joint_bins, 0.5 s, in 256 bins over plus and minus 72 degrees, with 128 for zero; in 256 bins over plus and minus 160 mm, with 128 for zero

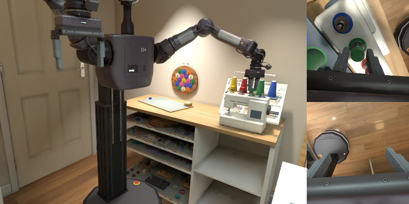R joints -2 143 5 96 -84 53 103, 399 -433 1201, 0 0 -100, 0 -100 0, 110. L joints -44 142 -20 62 -22 61 -88, 491 634 1018, 0 0 -100, -45 -89 0, 34. Torso joints 716. Base. Camera 959 -711 1251, -68 69 -25, 71 71 3

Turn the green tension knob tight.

128 128 128 128 128 128 128 255 123 119 153 117 84 121 197 79 128 128 128 128
